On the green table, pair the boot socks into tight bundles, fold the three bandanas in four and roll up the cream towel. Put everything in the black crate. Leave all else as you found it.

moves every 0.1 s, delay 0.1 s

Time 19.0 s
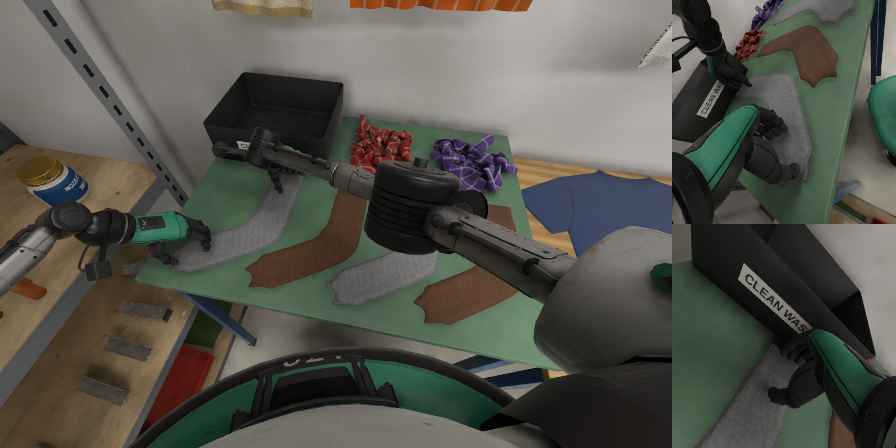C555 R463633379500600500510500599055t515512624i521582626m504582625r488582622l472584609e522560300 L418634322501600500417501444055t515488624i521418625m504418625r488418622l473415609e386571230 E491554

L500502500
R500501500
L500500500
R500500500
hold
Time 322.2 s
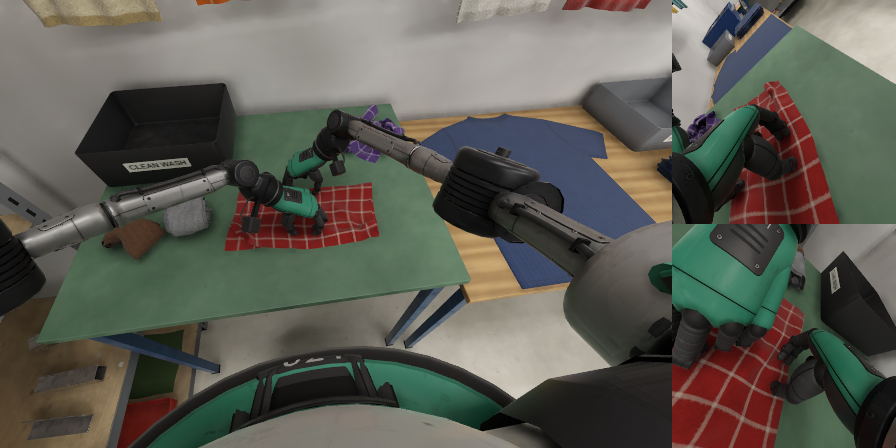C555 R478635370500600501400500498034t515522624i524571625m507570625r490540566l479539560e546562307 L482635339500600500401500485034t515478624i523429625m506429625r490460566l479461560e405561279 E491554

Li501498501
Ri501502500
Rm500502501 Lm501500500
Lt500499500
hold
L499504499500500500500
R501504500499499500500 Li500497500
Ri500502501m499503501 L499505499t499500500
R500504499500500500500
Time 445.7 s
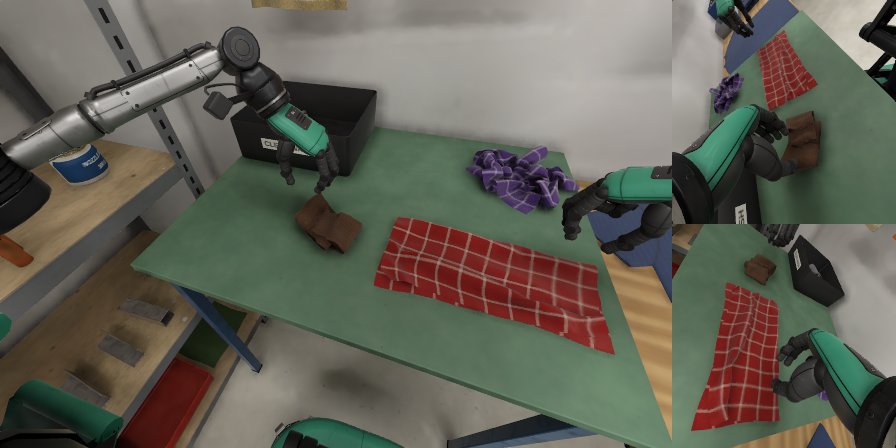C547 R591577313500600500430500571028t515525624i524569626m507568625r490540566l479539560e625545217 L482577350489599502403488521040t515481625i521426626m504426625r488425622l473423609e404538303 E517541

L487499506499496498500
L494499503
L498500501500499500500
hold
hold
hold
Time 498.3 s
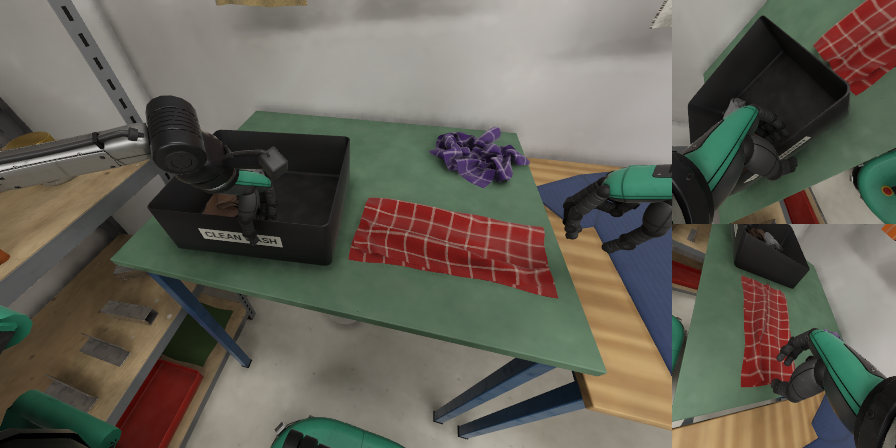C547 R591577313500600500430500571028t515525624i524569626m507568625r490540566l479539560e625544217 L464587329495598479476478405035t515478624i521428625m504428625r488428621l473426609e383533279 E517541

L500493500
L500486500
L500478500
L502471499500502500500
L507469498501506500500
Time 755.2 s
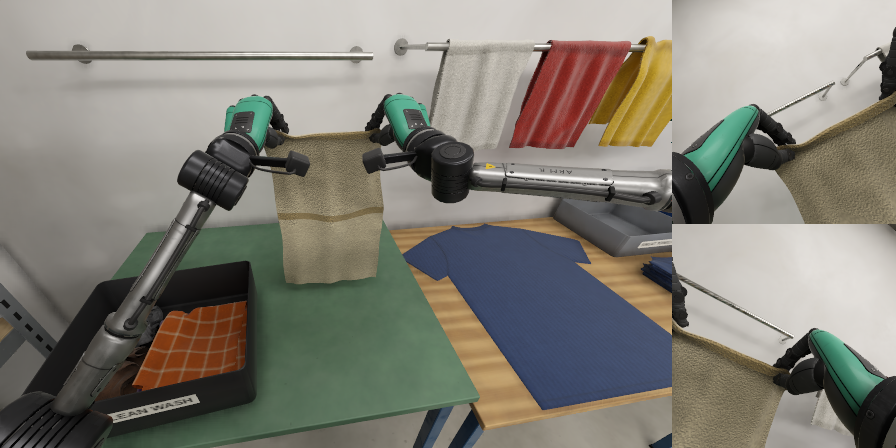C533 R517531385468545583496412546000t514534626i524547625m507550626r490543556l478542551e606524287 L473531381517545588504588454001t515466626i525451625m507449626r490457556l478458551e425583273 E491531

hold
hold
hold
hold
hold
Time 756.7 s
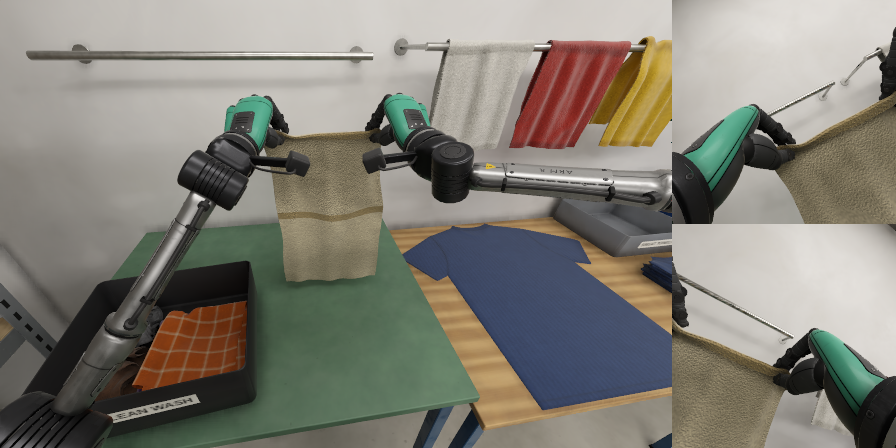C533 R517531385468545583496412546000t514534626i524547625m507550626r490543556l478542551e606524287 L473531381517545588504588454001t515466626i525451625m507449626r490457556l478458551e425583273 E491531

hold
hold
hold
hold
hold
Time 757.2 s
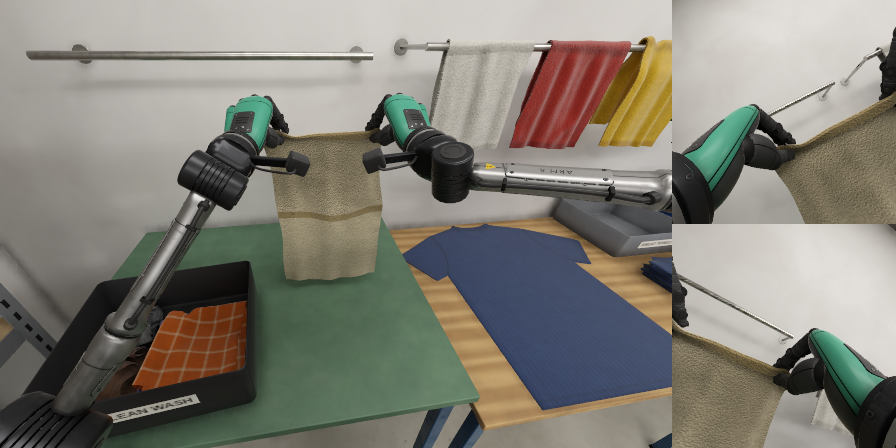C533 R517531385468545583496412546000t514534626i524547625m507550626r490543556l478542551e606524287 L473531381517545588504588454001t515466626i525451625m507449626r490457556l478458551e425583273 E491531

hold
hold
hold
hold
hold
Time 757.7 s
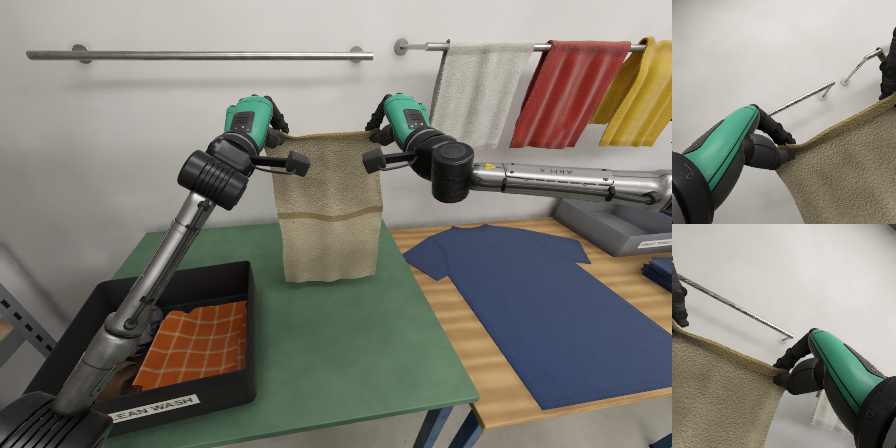C533 R517531385468545583496412546000t514534626i524547625m507550626r490543556l478542551e606524287 L473531381517545588504588454001t515466626i525451625m507449626r490457556l478458551e425583273 E491531

hold
hold
hold
hold
hold
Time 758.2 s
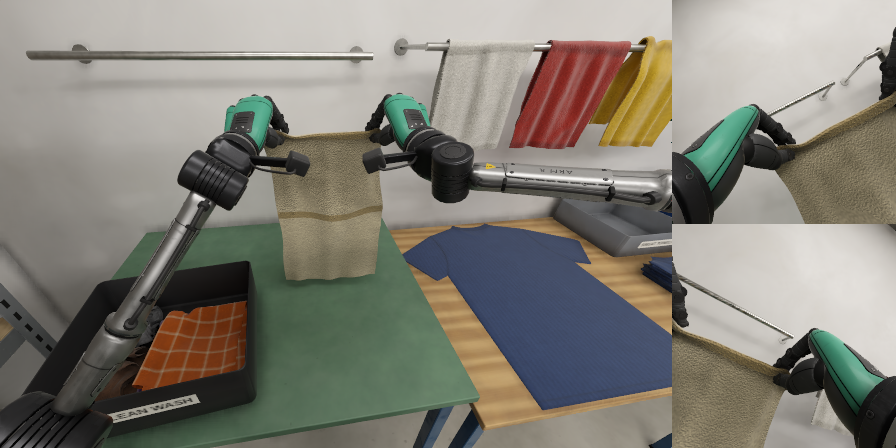C533 R517531385468545583496412546000t514534626i524547625m507550626r490543556l478542551e606524287 L473531381517545588504588454001t515466626i525451625m507449626r490457556l478458551e425583273 E491531

hold
hold
hold
hold
hold
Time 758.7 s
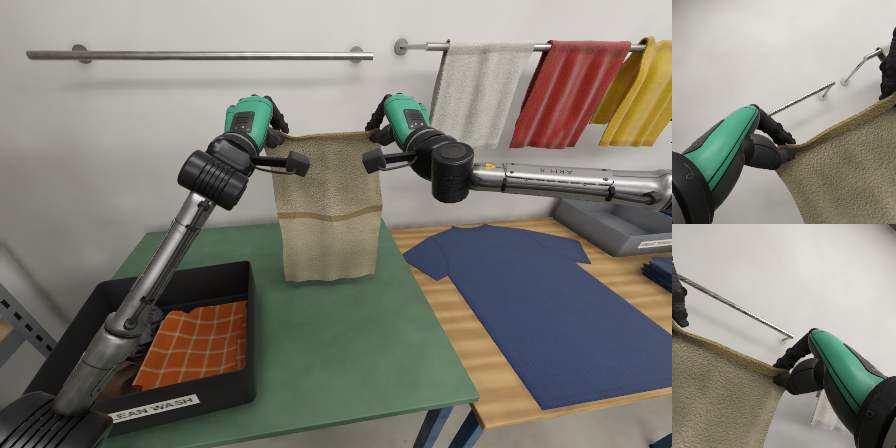C533 R517531385468545583496412546000t514534626i524547625m507550626r490543556l478542551e606524287 L473531381517545588504588454001t515466626i525451625m507449626r490457556l478458551e425583273 E491531

hold
R502499496498500500500 L502499496498500500500
R503499492496499499500 L504499491496499499500
R505499487493498499500 L506499484493499499500
R506500484491498499500 L507499480491498499500e496494503
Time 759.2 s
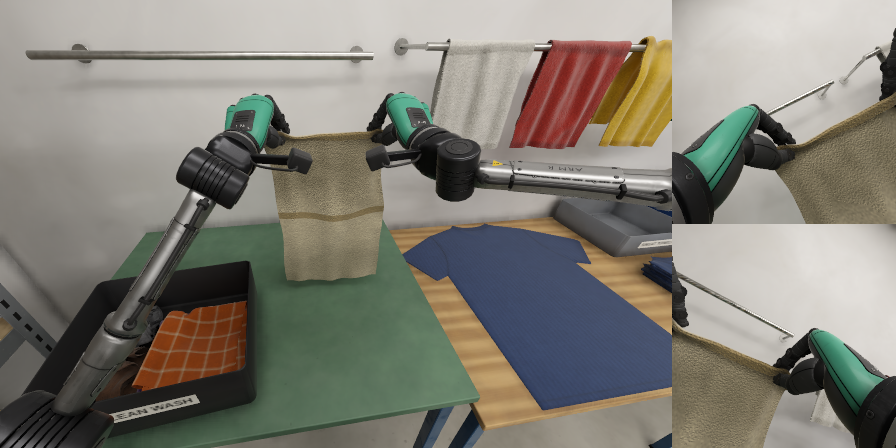C533 R518531382468548581495413550000t514534626i524547625m507550626r490543556l478542551e607524286 L474531378517548586505587450001t515466626i525451625m507449626r490457556l478458551e426583273 E491531

R508499481490498499500 L508498478489498499500e491488506
R508499480489498498500 L509499477489498499500e495489507
R508499479488498498500 L509499477488498499500
R508499479488498499500 L509499477488498499500
R508499479488498499500 L509498476488499499500e501489509
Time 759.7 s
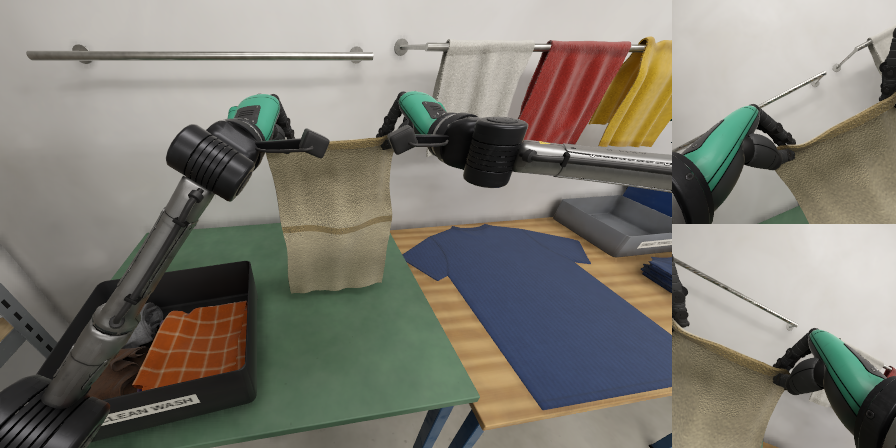C533 R522531373467563570491424564000t514533626i524547625m507549625r490543556l478542551e613521278 L479532367515563576509576435001t515466626i525451625m507449626r490457556l478458551e425579275 E491531

R508500479489499498500 L508500476489499499500e495485509
R507499478489499498500 L507500477489499499500e497485509
R506500478489499499500 L507499477489499499500e500485509
R507500478489499499500 L508499476488499499500e499483510
R507501478489499498500 L508499476488499499500e501484510
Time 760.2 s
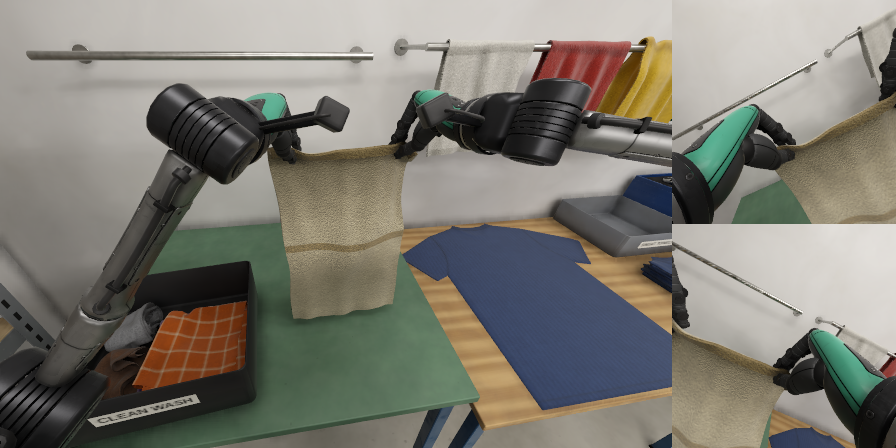C533 R526532361467576556488438577000t514533626i524547625m507549625r490543556l478542551e618521271 L483532355515576563512562423001t514466626i525451625m507450626r490457556l478458551e424574279 E491531

R507500478488499498500 L508500477489499499500e501485509
R506500478488500499500 L507500477489500498500e500484508
R507500478489500499500 L506500477489500498500e497481508
R506500477489500498500 L506500476489500499500e498480508
R506500477489499498500 L507500476489499499500e499479508
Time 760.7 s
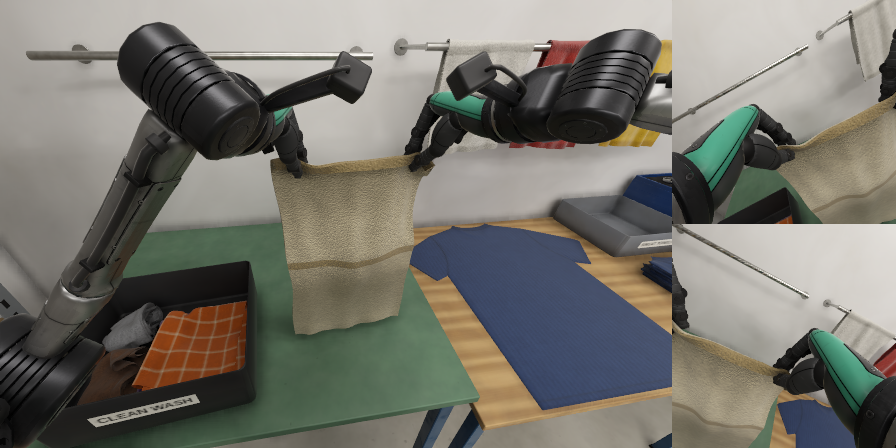C533 R530533349469586540487454588000t514533626i524547625m507549625r490543556l478542551e620521265 L486533342517586548514546412001t514466626i525451625m507450626r490457556l478458551e424565284 E491531

R506500476489499498500 L507500477488499499500e500480508
R506501476489500499500 L507501477488500498500e500482506
R506501477489500499500 L506501477489500498500e499482505
R506501477489500498500 L506500477489500498500e490473504
R506502477488500498500 L506501477489501498500e484467502
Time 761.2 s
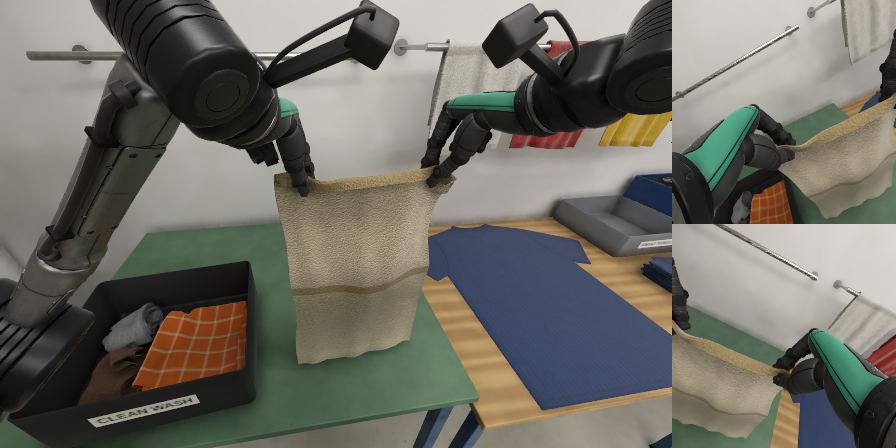C533 R533534337471593524485471595000t514533626i524547625m507549625r490543556l478542551e622523262 L490534330519593531516529405000t514466626i525451625m507450626r490457556l478458551e423556287 E491531

R505501477489500498500 L505501477489501498500e483466500
R505501477489500498500 L505501477489501498500e488471499
R505501479490500498500 L504501479490500499500e491477499
R504501482491500498500 L504501482491500499500e494482499
R503501486494499498500 L503501487493501499500e496489499
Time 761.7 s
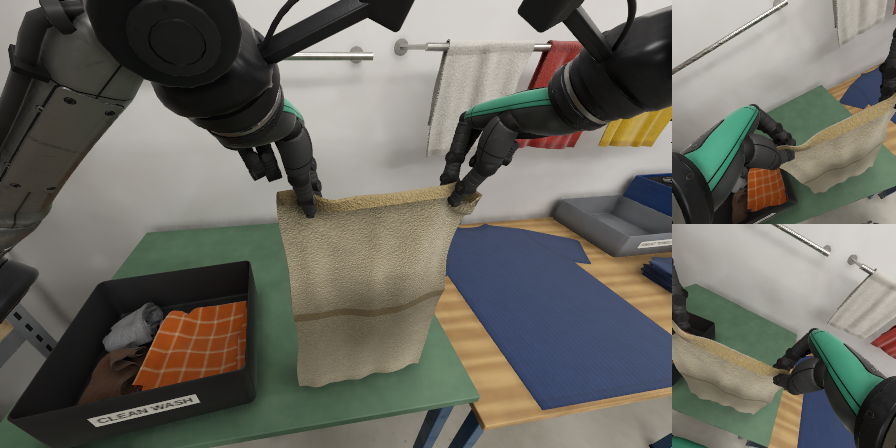C533 R536535325474596507485489598000t514533626i524547625m507549625r490543556l478542551e623523260 L493535318522596514516511402000t514466626i525451625m507450626r490457556l478458551e416541287 E491531

R502501490495499499500 L502500491495501499500e497492499
R501500495
hold
hold
hold
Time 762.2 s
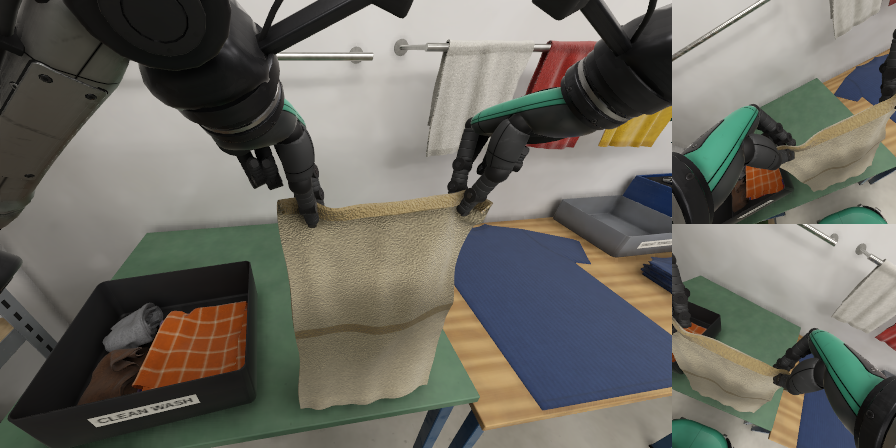C533 R537535321475597501484495599000t514533626i524547625m507549625r490543556l478542551e623523259 L493535315523597509515505401000t514466626i525451625m507450626r490457556l478458551e415537287 E491531

hold
L500500499 E500501
E498514
E494538
E489562
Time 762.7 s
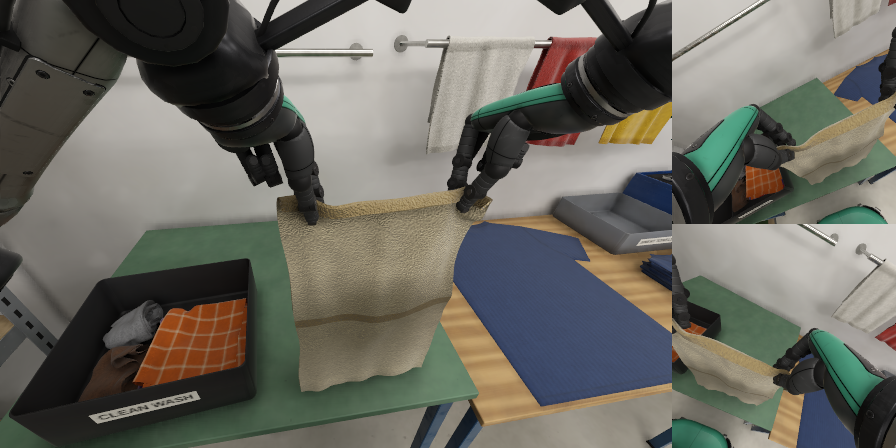C534 R537535322475597501484495599000t514533626i524547625m507549625r490543556l478542551e623523260 L493535315523597509516505401000t514466626i525451625m507450626r490457556l478458551e415537287 E491533

E488570
E491554
hold
hold
hold
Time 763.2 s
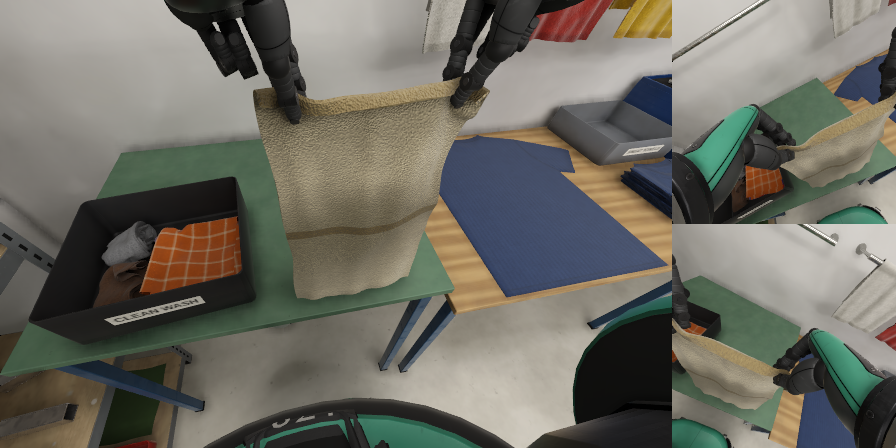C550 R532529327475597500479495598000t514533626i524547625m507549625r490543556l478542551e621517268 L489529318523597510520505402000t514466626i525451625m507450626r490457556l478458551e412531286 E489548

hold
hold
hold
hold
hold
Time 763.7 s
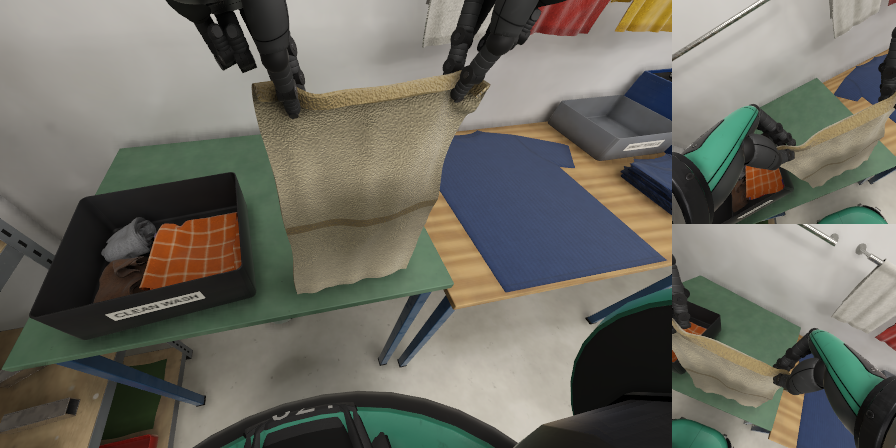C550 R532529327475597500479495598000t514533626i524547625m507549625r490543556l478542551e621517269 L489529318523597510520505402000t514466626i525451625m507450626r490457556l478458551e412531286 E489549

R499502503 L500501504
R498504507 L499503508e493497497
R498507512501501499500 L497507513501500500500e489494494
R497508516502501500500 L496509516502500500500e486491492
R496510517503500500500 L496511518502500500500e484492491
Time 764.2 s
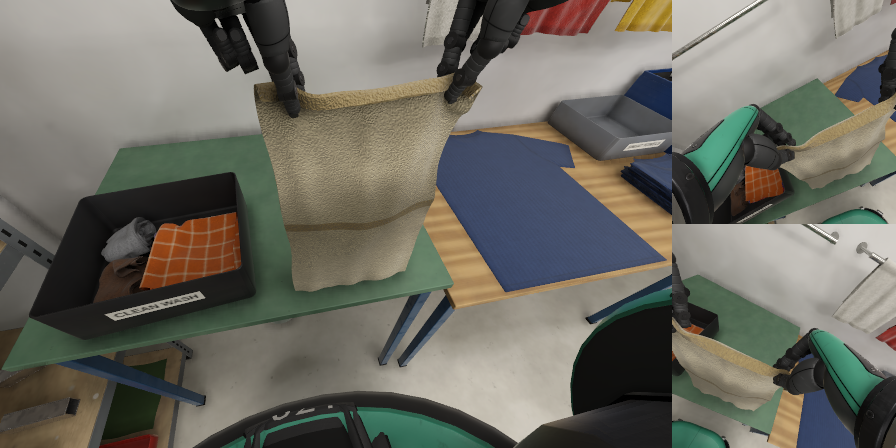C550 R532531330476597501480494598000t514533626i524547625m507549625r490543556l478542551e621516270 L489531321522597511520506402000t514466626i525451625m507450626r490457556l478458551e410530285 E489549

R496513517503500500500 L496513518503500500500e486492491
R497515517504500501500 L496514517504500500500e487493491
R497516517505500501500 L496515516505500501500
R497516516505500501500 L496515516505500501500
R496516516505500501500 L497516516504500501500
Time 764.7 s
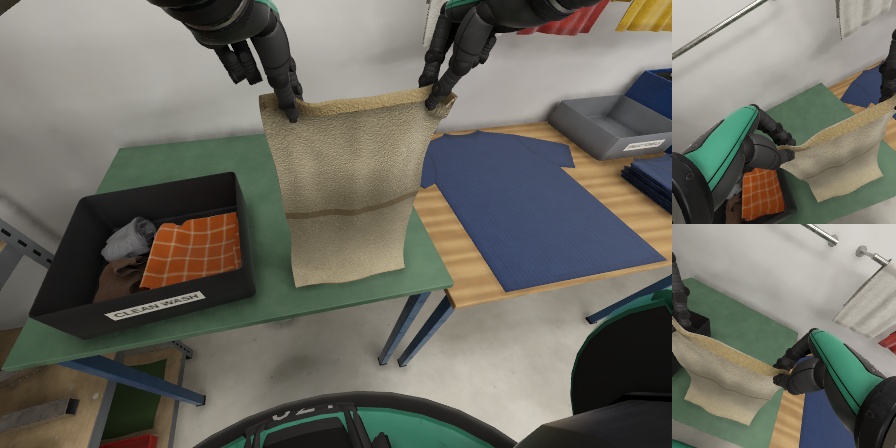C550 R530538339474596507480488597000t514533626i524547625m507549625r490543556l478542551e620517272 L487538331521596517520512403000t514466626i525451625m507450626r490457556l478458551e404527281 E489549

R496517516504500501500 L496517516504500500500
R497517517504501501500 L496517516504500500500
R497516516504501501500 L496516516504500501500
R497516516504500501500 L497517516504500501500
R497516516504500501500 L497517516504500501500
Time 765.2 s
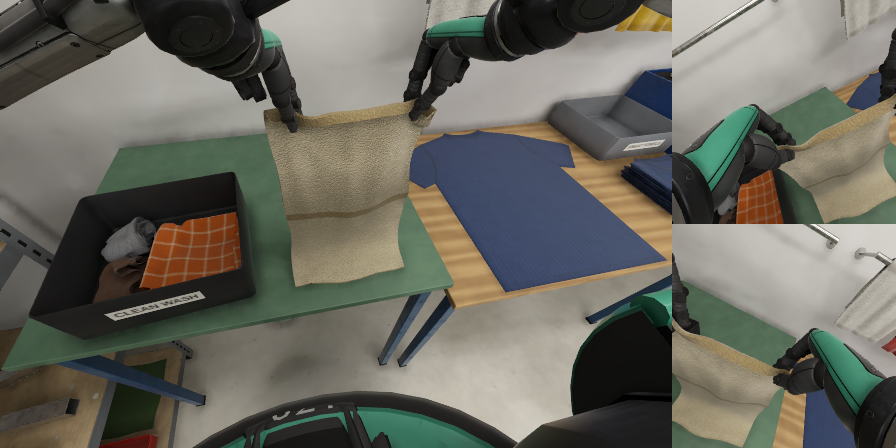C550 R528546348473595513480481596000t514533626i524547625m507549625r490543556l478542551e619518274 L485546339520595523519519404000t514466626i525451625m507450626r490457556l478458551e402532280 E489549

R497517516504500501500e497498505 L497517516504499500500
R497517516504500501500 L496516516504499500500
R497517516504500501500 L496517516504500500500
R497517515503500501500 L496517516503500501500
R497517515503500500500 L497517516503500501500
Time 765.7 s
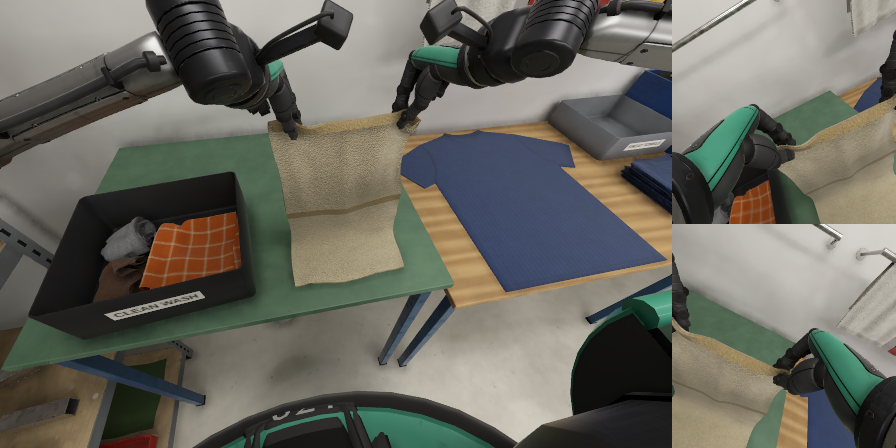C550 R526555356471594519480475595000t514533626i524547625m507549625r490543556l478542551e618518277 L483555348519594529520525405000t514466626i525451625m507450626r490457556l478458551e401537279 E489549

R497517516503500500500 L497517515503500501500
R497517516503501501500 L496517516503500500500
R497517516503501501500 L496518516503500500500
R497517516503500501500 L496517516503500500500
R497517516 L497516515
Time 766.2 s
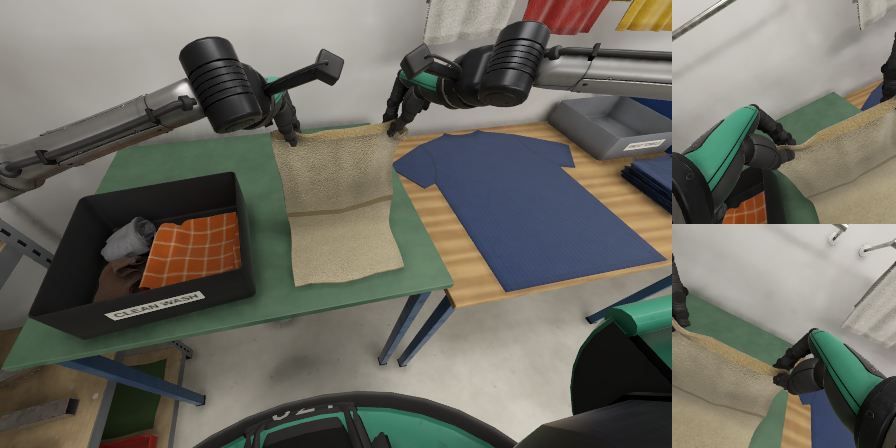C550 R524564365471593524481470594000t514533626i524547625m507549625r490543556l478542551e615518282 L481564356518593533519530407000t514466626i525451625m507450626r490457556l478458551e401542278 E489549

R497516516502500500500 L497517516502500501500
R497516516502500500500 L497517516502500501500
R497516516502500500500e491500512 L497517516502500500500
R497517516502500501500e490499512 L496516516502500500500
R497516516e489502513 L496516516502500500500
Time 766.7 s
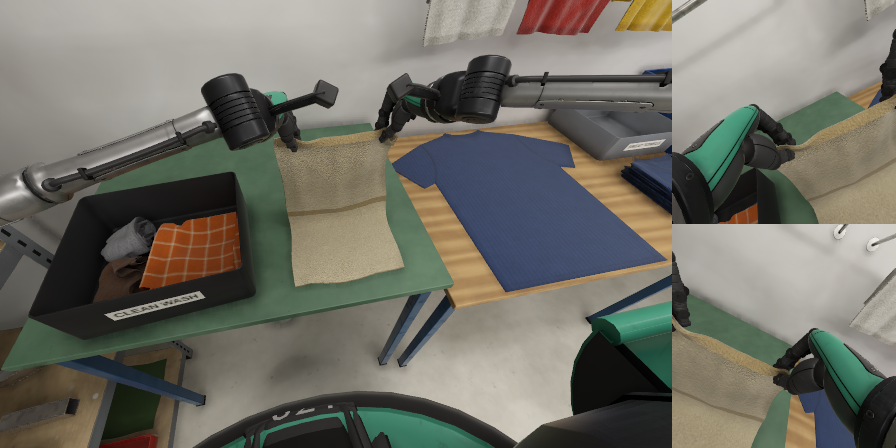C550 R523573373470592526481468593000t514533626i524547625m507549625r490543556l478542551e611519288 L480573364517592536519532407000t514466626i525451625m507450626r490457556l478458551e403546278 E489549

R497517516502501500500e491506512 L496517516502500500500
R497516516e492507511 L497516516502500500500
R497516516502500500500e490508512 L497516516
R497517516502500501500e489507512 L496517516502500500500
R497516517 L496517516
